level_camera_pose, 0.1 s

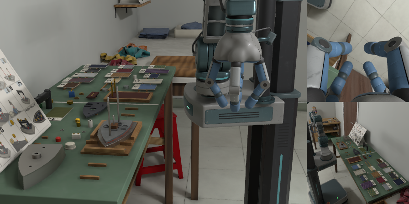R 183 283 879, 0 100 0, -26 0 -96, 37, tips 0 -28 157, 29 0 157, 0 28 157, -28 0 158. Base. Camera 493, -1 31 95, 100 2 0
R546571470500600500474500404037t500500500i500500500m500500500r500500500 B500500500

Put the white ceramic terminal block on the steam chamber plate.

R546571470500600499474500404037t500501500m500499500 B526499441
